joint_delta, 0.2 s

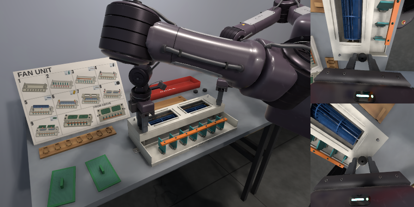R joints 104 35 -113 117 -71 4 141, 398 -116 97, -1 1 -100, 50 -86 -1, 34. L joints 115 50 -130 104 -67 10 -142, 471 273 97, 0 0 -100, -97 22 0, 34. Torso joints 703. Base. Camera -39 653 569, 65 -56 -51, -65 -76 1

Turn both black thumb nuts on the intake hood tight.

R520497478506519506236500 L474514537495476488758500 B500500500
